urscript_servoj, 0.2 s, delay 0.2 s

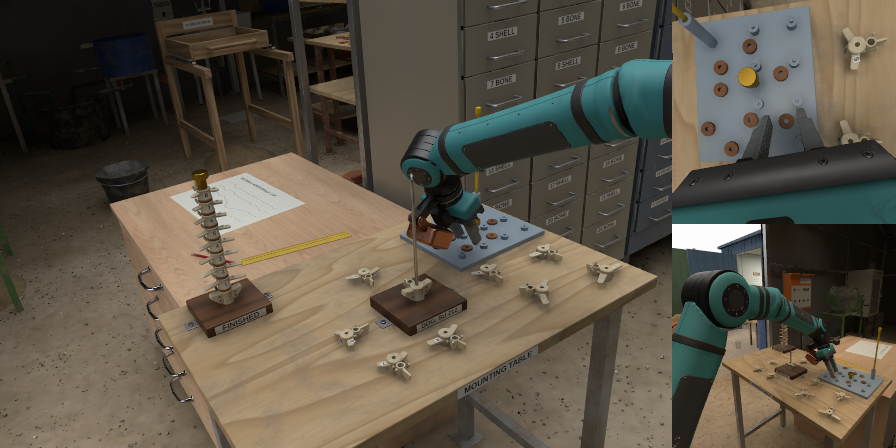R joints 7 26 87 -30 72 -76, 863 -201 45, -8 -46 -88, -99 17 0, 35. Camera 338 740 605, 62 -66 -43, -76 -65 -10
servoj([0.1197, 0.4490, 1.5144, -0.5152, 1.2493, -1.3335])
rq_move(174)

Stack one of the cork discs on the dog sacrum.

servoj([0.1202, 0.4573, 1.5326, -0.5197, 1.2263, -1.3200])
